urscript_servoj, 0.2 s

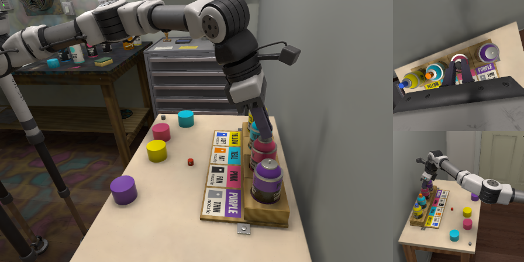R joints -3 102 96 56 90 73 -35, 918 -317 989, 36 -14 -92, -35 -94 0, 14. Torso joints 627. Camera 766 -722 1248, 3 85 -52, 100 -6 -6
servoj([-0.0449, 1.7723, 1.6695, 0.9802, 1.5701, 1.2694, -0.6061])
rq_move(223)
set_torso([0.627])

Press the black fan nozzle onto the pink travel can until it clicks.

servoj([-0.0472, 1.7638, 1.6750, 0.9871, 1.5763, 1.2592, -0.6116])
rq_move(255)
